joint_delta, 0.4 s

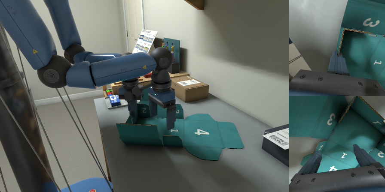R joints -7 12 86 4 -98 -21, 502 -148 97, -1 7 -100, -48 88 7, 94. L joints -36 6 88 0 -94 -67, 393 -15 63, -1 0 -100, 97 -24 -1, 3. Torso joints 816. Base. Camera 436 -778 449, 1 93 -38, 100 -4 -6

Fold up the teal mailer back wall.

R531544447486480185500 L502502484500515498498 B500500500
